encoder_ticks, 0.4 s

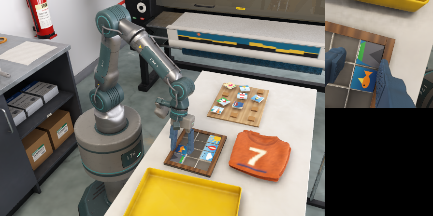R joints 0 11 115 -16 54 -93, 480 -58 52, 2 -23 -97, -97 -22 4, 54. Torso joints 17. Base. Camera 1067 -803 915, -53 62 -58, 78 63 -4
2050,2175,3356,1862,2662,985,54,17,0,0,2048

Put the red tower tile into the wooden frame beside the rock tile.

1933,2087,3412,1935,2556,1215,54,17,0,0,2048
